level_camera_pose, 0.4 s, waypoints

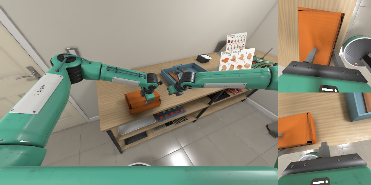R 226 492 463, -14 91 40, 94 0 34, 0. L 45 517 437, -9 97 23, 33 25 -91, 57. Base. Head 0 46. Camera 1494, 0 72 70, 100 0 0
R556623366486591540594500534000 L511629359491597523533525409057 B500500500 E500500

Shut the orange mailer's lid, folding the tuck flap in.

L512638356499600500534501406056
